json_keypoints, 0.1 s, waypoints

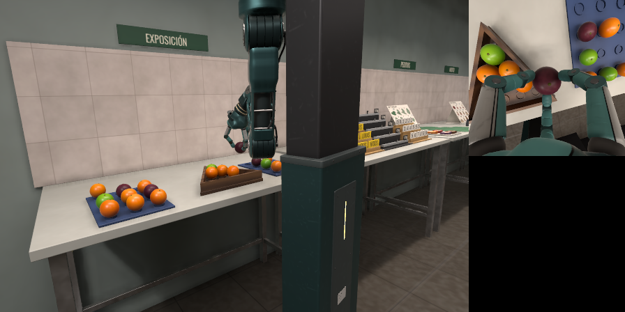R 390 -195 153, 22 -25 -94, -75 -66 0, 45, tips 0 -31 152, 26 15 151, -27 16 151. Base. Camera -437 603 323, 72 -66 -19, -68 -73 -4
{"arm": {"points": [362.9, -164.9, 265.9, 414.1, -173.0, 152.8, 365.4, -216.3, 152.6], "thumb": [0.0, -31.1, 151.5], "index": [26.4, 15.3, 151.3], "middle": [-26.9, 15.5, 151.4]}, "base": [0.0, 0.0, 0.000]}

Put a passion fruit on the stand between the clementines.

{"arm": {"points": [346.2, -91.9, 249.2, 394.5, -97.4, 136.6, 363.6, -137.8, 136.8], "thumb": [0.0, -26.0, 149.9], "index": [18.0, 10.1, 148.0], "middle": [-19.0, 11.0, 149.0]}, "base": [0.0, 0.0, -0.001]}
